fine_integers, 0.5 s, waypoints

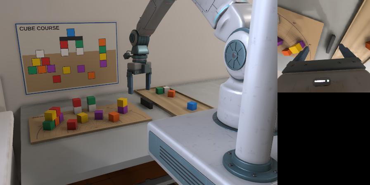R 629 17 83, -7 4 -100, 38 -92 -6, 105. Base. Camera -318 469 382, 87 -41 -29, -43 -90 -1
62855,1724,8256,-30282,-6048,897,10541,0,0,0

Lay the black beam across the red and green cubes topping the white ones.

62192,454,7564,-28625,1715,3768,10585,4,0,0
